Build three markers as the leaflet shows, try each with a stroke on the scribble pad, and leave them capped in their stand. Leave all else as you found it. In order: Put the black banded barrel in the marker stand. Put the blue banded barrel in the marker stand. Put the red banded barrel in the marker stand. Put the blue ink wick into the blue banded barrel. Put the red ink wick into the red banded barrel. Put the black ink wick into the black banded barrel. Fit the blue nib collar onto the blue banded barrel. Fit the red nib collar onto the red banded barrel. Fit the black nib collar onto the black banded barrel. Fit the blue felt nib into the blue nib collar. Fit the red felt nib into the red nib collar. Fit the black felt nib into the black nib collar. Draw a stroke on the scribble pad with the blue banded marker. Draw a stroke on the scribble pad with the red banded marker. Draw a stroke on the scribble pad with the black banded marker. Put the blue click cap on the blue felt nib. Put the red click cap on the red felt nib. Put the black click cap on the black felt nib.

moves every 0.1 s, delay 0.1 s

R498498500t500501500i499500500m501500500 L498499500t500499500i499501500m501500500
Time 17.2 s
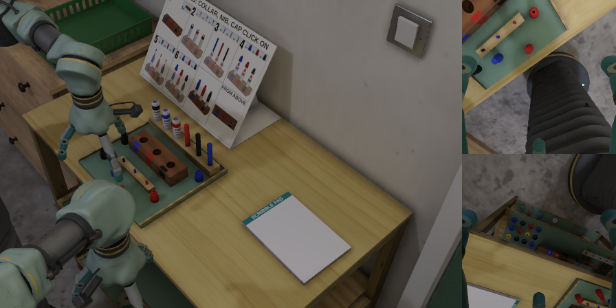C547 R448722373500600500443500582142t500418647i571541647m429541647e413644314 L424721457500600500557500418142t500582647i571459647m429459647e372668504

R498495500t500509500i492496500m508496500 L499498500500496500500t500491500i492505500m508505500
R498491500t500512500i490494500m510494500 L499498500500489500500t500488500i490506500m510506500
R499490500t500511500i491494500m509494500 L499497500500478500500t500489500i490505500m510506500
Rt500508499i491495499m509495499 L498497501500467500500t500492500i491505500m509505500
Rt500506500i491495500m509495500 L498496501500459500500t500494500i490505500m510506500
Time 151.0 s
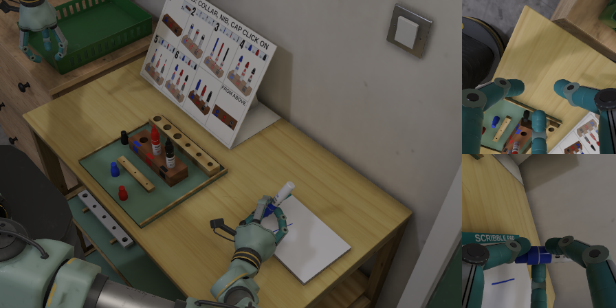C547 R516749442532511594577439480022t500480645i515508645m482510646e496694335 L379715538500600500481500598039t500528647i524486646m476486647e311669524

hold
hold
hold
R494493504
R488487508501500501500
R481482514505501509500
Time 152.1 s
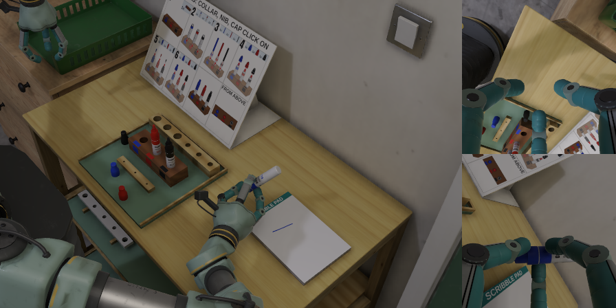C547 R504740451535507593590470468022t500480645i515508645m482510646e497696339 L379715538500600500481500598039t500528647i524486646m476486647e311669524

R453473535521508542500
R453472535520508541500
R452473534520508542500t499505498i497501499m511490493
R453473534520508542500
R453473534521508542500
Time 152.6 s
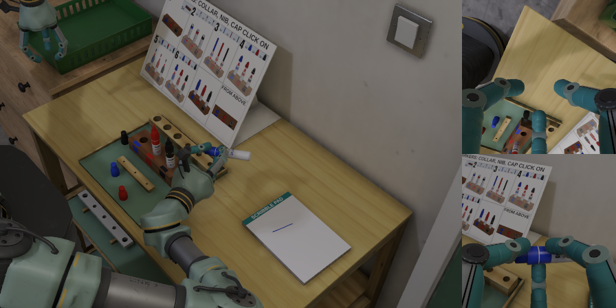C547 R484728467544503590581541459022t500480645i515508645m482510646e493711355 L379715538500600500481500598039t500528647i524486646m476486647e311669524

R453472535521508541500e463546560
R453472535521508541500e455545563
R453471535520508541500e445543565
R453472534520508542500e435540565
R454472533520508542500
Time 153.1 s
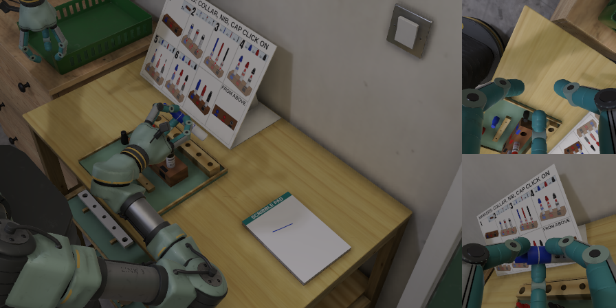C547 R461715485552508585525594476022t500480645i515508645m482510646e470735387 L379715538500600500481500598039t500528647i524486646m476486647e311669524

R457476531521509543500
R461481528520509542500
R466492524517507535500
R472505519513505525500
R480527513508503514500
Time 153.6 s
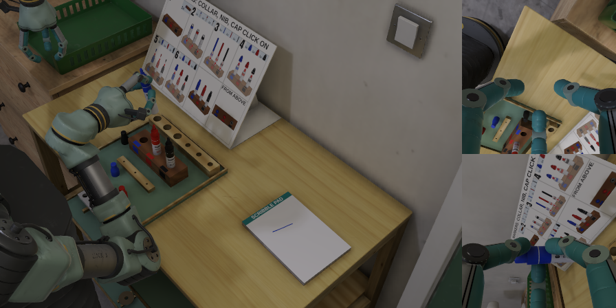C547 R445708497555516582467594503022t500480645i515508645m482510646e442744405 L379715538500600500481500598039t500528647i524486646m476486647e311669524

R488545508
R494556503
R498555500
R499544499
R499531498
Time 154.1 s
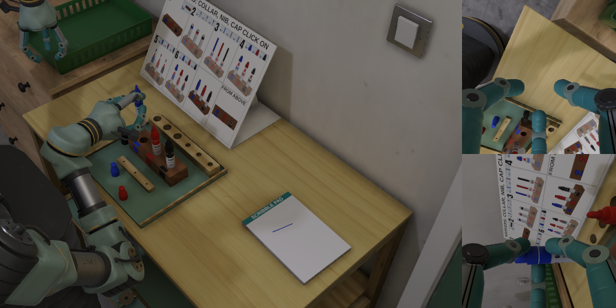C547 R439729502555517582456589511022t500480645i515508645m482510646e437750398 L379715538500600500481500598039t500528647i524486646m476486647e311669525

R499516499
hold
hold
hold
hold
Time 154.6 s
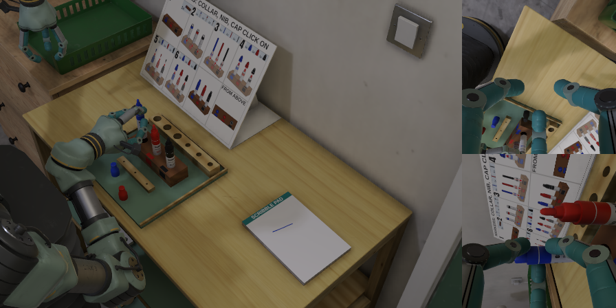C547 R439735502555518582456589510022t500480645i515508645m482510646e437751396 L379715538500600500481500598039t500528647i524486646m476486647e311669525

hold
R501498498
hold
R501498498
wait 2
R499502497
R499506496
R499510497
